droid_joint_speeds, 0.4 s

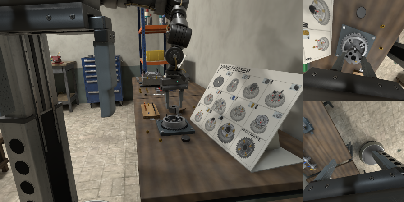R joints 121 73 -133 130 -75 -1 -131, 350 -452 296, 0 0 -100, -100 -9 0, 110. L joints 82 19 -124 103 -55 -16 -76, 432 168 104, 0 0 -100, -92 -38 0, 47. Torso joints 888. Base. Camera 493 -627 352, -19 94 -27, 98 19 -3

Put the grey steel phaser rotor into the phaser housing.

[0.00, 0.01, 0.00, -0.01, 0.00, 0.00, -0.01, 0.00, -0.05, -0.06, -0.02, -0.09, 0.04, 0.00, -0.17, 0.66, 0.000, 0.000, 0.000, 0.000]
